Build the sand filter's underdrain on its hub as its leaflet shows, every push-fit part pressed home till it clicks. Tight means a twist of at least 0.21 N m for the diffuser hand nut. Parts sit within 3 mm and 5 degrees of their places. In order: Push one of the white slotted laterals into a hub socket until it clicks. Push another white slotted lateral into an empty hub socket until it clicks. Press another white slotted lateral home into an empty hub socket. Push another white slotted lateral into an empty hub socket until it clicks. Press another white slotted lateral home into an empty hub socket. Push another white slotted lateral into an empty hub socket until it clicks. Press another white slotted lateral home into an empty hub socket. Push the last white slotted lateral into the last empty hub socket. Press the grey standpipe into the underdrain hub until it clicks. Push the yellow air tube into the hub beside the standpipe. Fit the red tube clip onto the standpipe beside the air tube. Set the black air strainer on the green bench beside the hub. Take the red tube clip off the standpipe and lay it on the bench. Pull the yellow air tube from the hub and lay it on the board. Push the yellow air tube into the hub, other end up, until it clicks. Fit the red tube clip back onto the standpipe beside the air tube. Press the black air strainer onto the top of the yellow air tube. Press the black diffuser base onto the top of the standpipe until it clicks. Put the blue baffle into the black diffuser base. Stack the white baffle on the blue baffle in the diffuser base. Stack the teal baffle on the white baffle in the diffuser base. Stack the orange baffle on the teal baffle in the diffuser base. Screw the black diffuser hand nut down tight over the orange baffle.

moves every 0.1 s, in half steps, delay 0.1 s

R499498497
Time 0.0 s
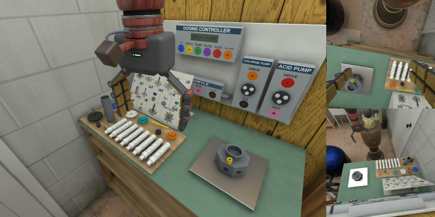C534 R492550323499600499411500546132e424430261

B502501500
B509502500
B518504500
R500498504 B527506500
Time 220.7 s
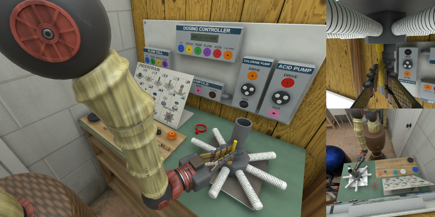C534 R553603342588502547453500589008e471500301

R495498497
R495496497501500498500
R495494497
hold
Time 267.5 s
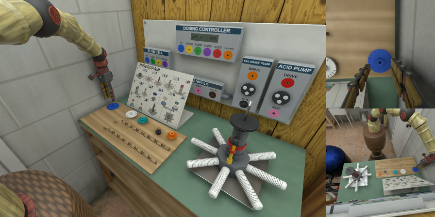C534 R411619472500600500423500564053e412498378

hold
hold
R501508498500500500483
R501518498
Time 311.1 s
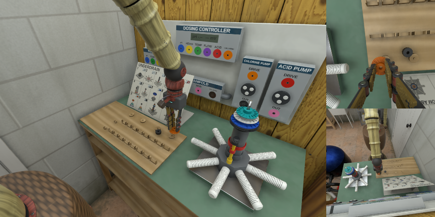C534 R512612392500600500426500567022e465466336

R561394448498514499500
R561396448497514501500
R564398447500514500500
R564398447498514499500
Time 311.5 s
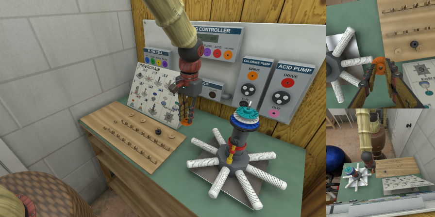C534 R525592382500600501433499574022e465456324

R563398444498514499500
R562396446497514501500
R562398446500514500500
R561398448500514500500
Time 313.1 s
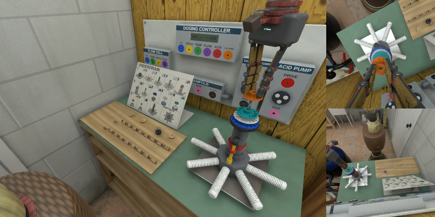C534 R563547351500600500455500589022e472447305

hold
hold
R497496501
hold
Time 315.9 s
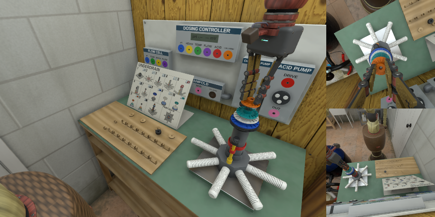C534 R563554352499600500454500589022e475450307

R495522497
R495510497
hold
hold
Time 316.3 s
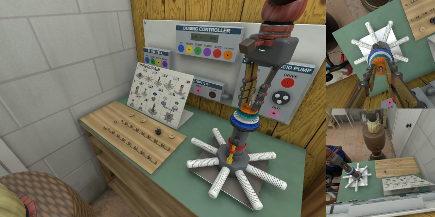C534 R563559352499600500454500589022e476451307

R495498497500500500520
hold
hold
hold
hold
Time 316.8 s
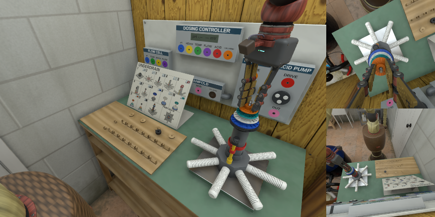C534 R563559351498600500454500589031e476451307

hold
hold
hold
R498482499
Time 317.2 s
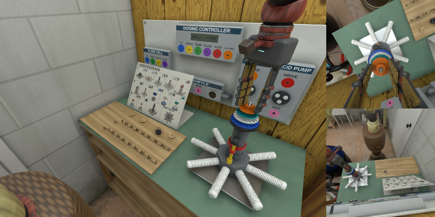C534 R563559352498600500454500589042e476451307

R498458499
R486432506500494500500
R466416519500482500500
R441442538500468500500
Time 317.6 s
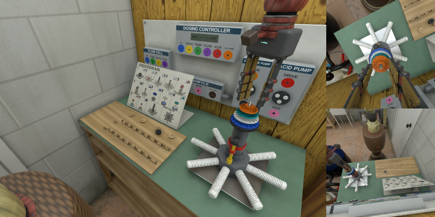C534 R562550353498600500452500588042e472447306

R418502553498458499500
R406560563498454499500
R408586564500454500500
R415590559502454501500
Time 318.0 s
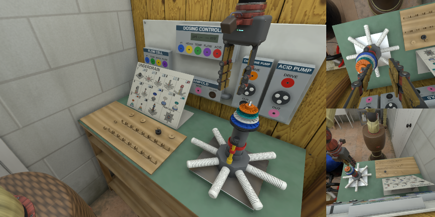C534 R546553364500600499429501570042e464445310

R417592555502454501500
R417592555502454501500
R415594554500454500500
R416594557501454498500
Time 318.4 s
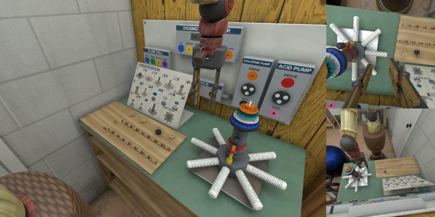C534 R530572375499600499410500544042e461449318

R416594557503454499500
R417592555502454501500
R417592555502454501500
R417594555502454501500
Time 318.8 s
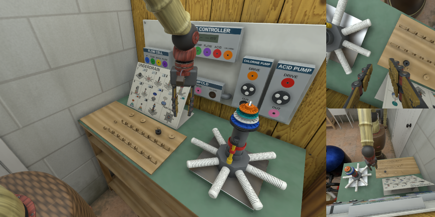C534 R513592386500600499401500513042e459455328

R417594555502454501500
R422590555503456499500
R426584550503458499500
R438570541502464501500
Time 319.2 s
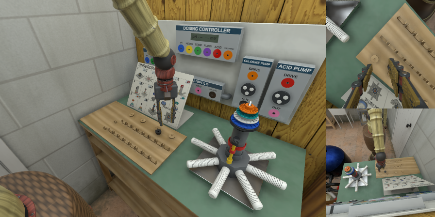C534 R497611398501600499402500481042e456465340

R455550529502474501500
R475528519504486502500
R490510506
R500498500502498501500
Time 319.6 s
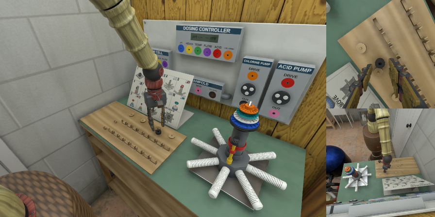C534 R488621403500600499406500466042e454470346

hold
hold
hold
hold
R502498496
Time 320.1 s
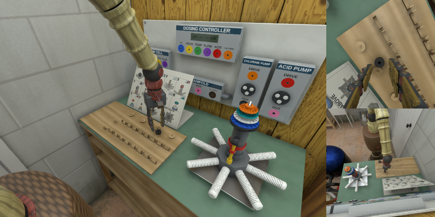C534 R488621403500600500406500465042e455470346

R504498497
hold
hold
hold
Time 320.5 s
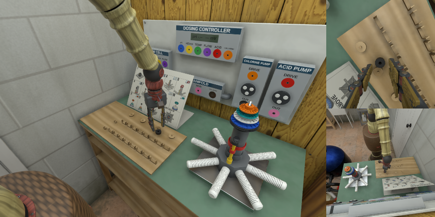C534 R489621403500600500406500465042e455470346

R501520498
R501542498
R502552496
R503540499
R501522498
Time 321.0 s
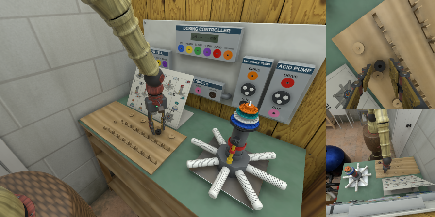C534 R489629404500600499406500465042e457476349

hold
hold
R499496497
hold
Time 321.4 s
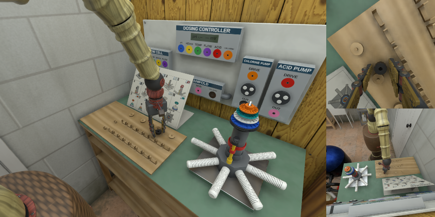C534 R489631403500600500406500465042e457477349

R501498498500500500478
hold
hold
hold
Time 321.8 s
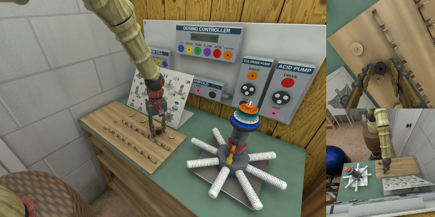C534 R489632404500600500406500465041e457477349

hold
hold
hold
hold
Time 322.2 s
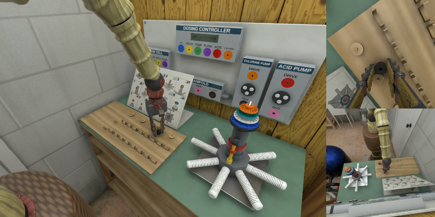C534 R489632403500600500406500465028e457477349

hold
hold
R499490497
R499480497
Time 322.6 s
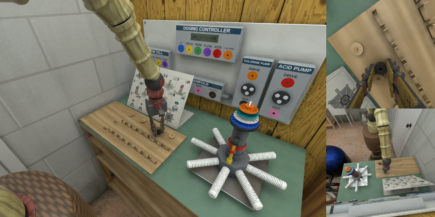C534 R489632403500600500406500465028e457477349

R505460494503496499500
R513438487500488500500
R529416477500478500500
R548404466500466500500
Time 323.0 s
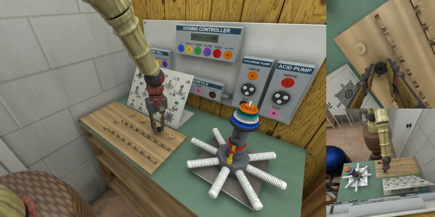C534 R491623402500600500408500460028e456469344

R563400453500460500500
R570402448497458501500
R574408445497456501500
R578412445498456499500
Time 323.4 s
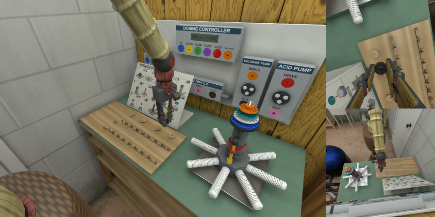C534 R503604393500600501423500437028e458458332

R579414443499456497500
R578412442499456497500
R578412442496456498500
R578412442496456498500
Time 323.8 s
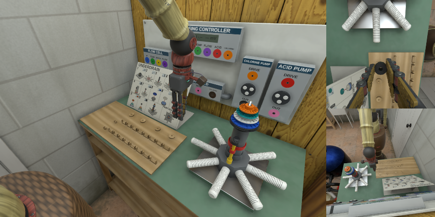C534 R519587382500600501446501416028e461451321

R579414443498458499500
R577414444498458499500
R576414441498456499500
R577412444498456499500
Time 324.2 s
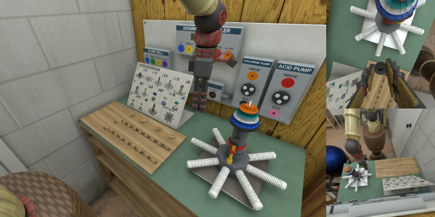C534 R535570371500600501473500404028e463447313

R578414442498456499500
R578418442498458499500
R575424443499460497500
R571436446499462497500
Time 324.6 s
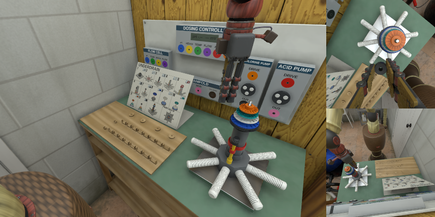C534 R551553360499600500503500400028e468446308

R558462455498468499500
R540490468498476499500
R520510483498486499500
hold
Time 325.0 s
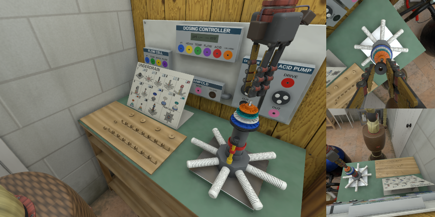C534 R563548352499600500523500403028e473448306

hold
hold
hold
R498498499
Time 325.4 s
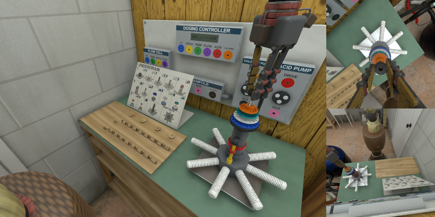C534 R563548352500600500524500403028e473448306

hold
R496498500
hold
hold
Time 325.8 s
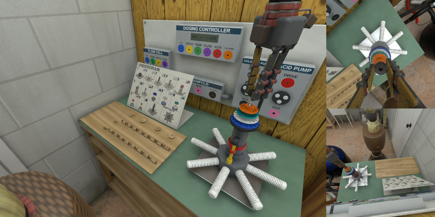C534 R563549352500600500524500403028e473448306

R496496500
hold
hold
R500504500502500501500
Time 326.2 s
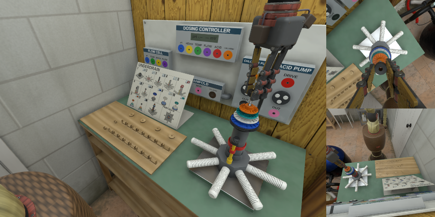C534 R563549352500600500524500403028e473448306

R501512503501500503500
R501516503
R499512502
R498508499
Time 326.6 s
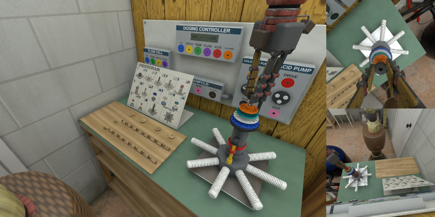C534 R564552353498600500524500403028e475450307

R495510497
R495516497
R495522497
hold
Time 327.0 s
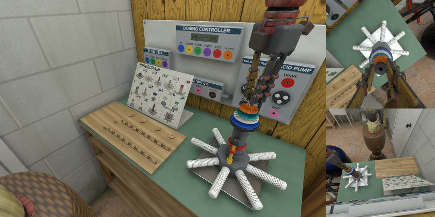C534 R564552353500600500524501403028e475450307

hold
R495508497
R495494497
R495482497
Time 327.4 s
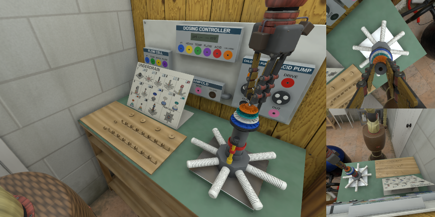C534 R564552353499600500524500403028e475450307

R495474497
R493476496
hold
hold
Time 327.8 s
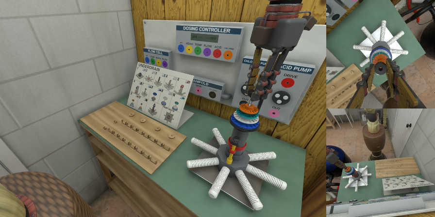C534 R563549352499600500524500403028e474449306

hold
R499504502500498500500
R497510501
R496512500
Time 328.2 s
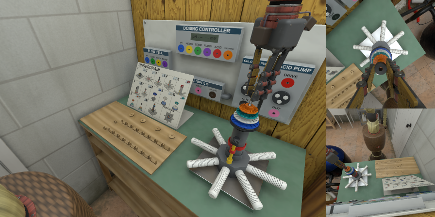C534 R564551353498600500525500403028e475449307

R496508498
R496510498
R496512498
R496516498
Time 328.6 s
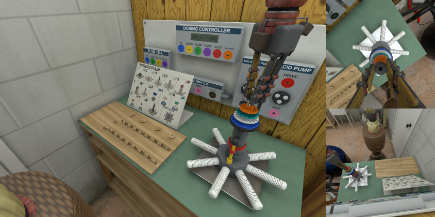C534 R564552352499600500525500403028e475450307

R496522498
hold
hold
R498506499
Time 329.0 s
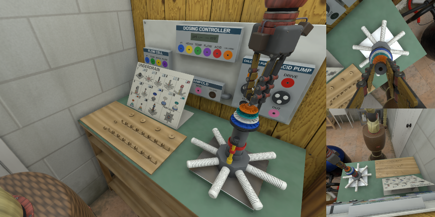C534 R563553352499600500525500403028e476450307

R498492499
R498482499
R498474499
R493478496
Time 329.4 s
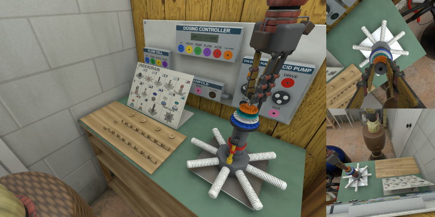C534 R564551353498600500525500403028e475450307

hold
hold
hold
hold
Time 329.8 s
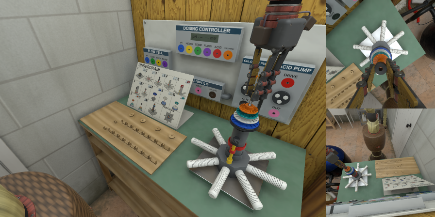C534 R564550352499600500525500403028e474449307

R496502500
R492510498
R492512498
R495510497
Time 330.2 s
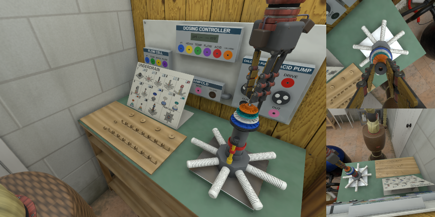C534 R563552352499600500525500403028e474449307

R496510498
R496514498
R496514498
R496512500
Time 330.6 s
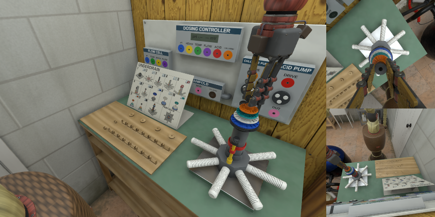C534 R563555352498600500525500403028e475450307

R496506500
hold
hold
R496508500
R494512499500508500500
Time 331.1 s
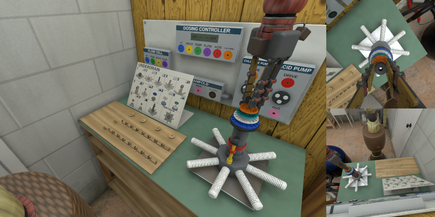C534 R563555352499600500525500403028e475450307

R494512499500548500500
R496512500500590500500
R496512500499614502500
R496512500499620502500
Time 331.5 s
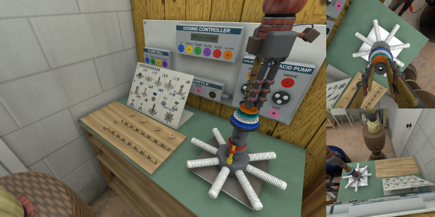C534 R563555352499600500475500403028e475450307

R496512500500620500500
R496512500500620500500
R497512501501622503500
R497512501501622503500
